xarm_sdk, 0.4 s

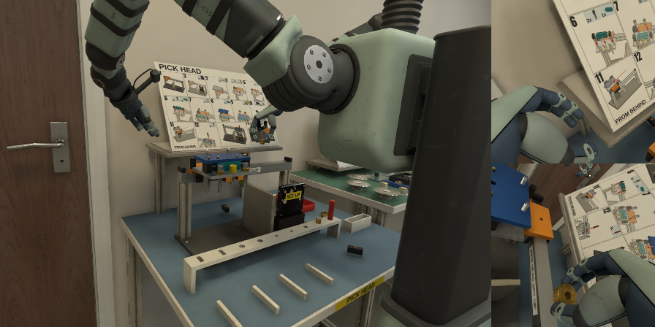R 432 52 295, -6 4 -100, 61 79 -1, 21, tips 12 22 104, 20 55 105, 6 57 105, -9 37 47. L 477 375 312, -1 -57 -82, -100 0 1, 30, tips 12 -18 104, 20 -61 105, 6 -61 105, -9 -34 55. Base. Camera -318 519 401, 86 -47 -21, -47 -88 5
right.set_servo_cartesian([432.3, 52.1, 295.3, -179.6, -3.8, 142.4])
right.set_gripper_position(220)
right.move_thumb(12.3, 22.5, 104.4)
right.move_index(20.0, 55.0, 105.0)
right.move_middle(5.6, 56.8, 104.7)
right.move_ring(-8.7, 36.6, 46.6)
left.set_servo_cartesian([477.0, 375.0, 312.3, 179.4, -35.0, -89.6])
left.set_gripper_position(321)
left.move_thumb(12.3, -17.8, 104.0)
left.move_index(20.5, -60.8, 105.3)
left.move_middle(5.6, -60.8, 105.2)
left.move_ring(-8.8, -33.9, 54.9)
base.move(0.0, 0.0, 0.0)

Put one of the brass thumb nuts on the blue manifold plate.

right.set_servo_cartesian([401.3, 149.4, 302.2, -180.0, -4.1, 140.6])
right.set_gripper_position(58)
right.move_thumb(12.8, 30.9, 102.4)
right.move_index(19.3, 51.0, 104.0)
right.move_middle(5.4, 52.6, 103.2)
right.move_ring(-8.6, 36.2, 46.8)
left.set_servo_cartesian([476.9, 375.0, 312.3, 179.4, -35.1, -89.6])
left.set_gripper_position(322)
left.move_thumb(12.4, -17.6, 104.0)
left.move_index(20.5, -60.9, 105.3)
left.move_middle(5.6, -60.9, 105.2)
left.move_ring(-8.8, -33.8, 54.6)
base.move(0.1, 0.0, 0.0)
